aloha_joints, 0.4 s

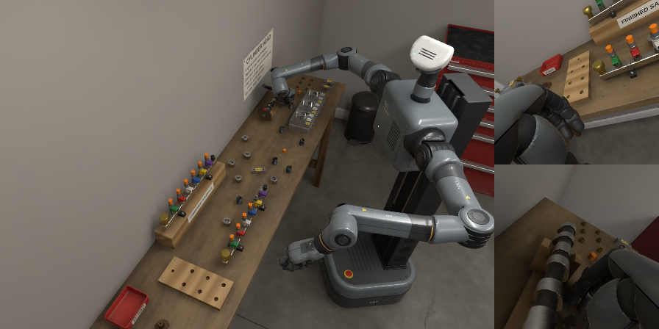R joints 21 82 -32 84 -129 105 -44, 419 -575 23, 1 -15 -99, -65 -75 11, 11, tips 17 33 123, 25 60 124, 6 61 124, -13 40 66. L joints 4 93 -6 108 81 -52 19, 560 464 161, 0 0 -100, -100 7 0, 41, tips 17 -18 124, 26 -75 124, 6 -76 125, -13 -40 67. Torso joints 664. Base. Camera 770 1046 1194, -6 -71 -71, -100 9 0
[0.063, 1.617, -0.096, 1.883, 1.407, -0.906, 0.334, 0.43, 0.017, -0.018, 0.124, 0.026, -0.075, 0.124, 0.006, -0.076, 0.125, -0.013, -0.040, 0.067, 0.370, 1.436, -0.563, 1.469, -2.259, 1.833, -0.769, 0.12, 0.017, 0.033, 0.123, 0.025, 0.060, 0.124, 0.006, 0.061, 0.124, -0.013, 0.040, 0.066, 0.664, 0.000, 0.000, 0.000]

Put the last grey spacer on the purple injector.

[0.065, 1.617, -0.098, 1.885, 1.405, -0.907, 0.337, 0.43, 0.017, -0.018, 0.124, 0.026, -0.075, 0.124, 0.006, -0.076, 0.124, -0.013, -0.040, 0.066, 0.309, 1.489, -0.548, 1.495, -2.218, 1.788, -0.762, 0.12, 0.017, 0.033, 0.123, 0.025, 0.062, 0.124, 0.006, 0.061, 0.124, -0.013, 0.040, 0.066, 0.664, 0.000, 0.000, 0.001]
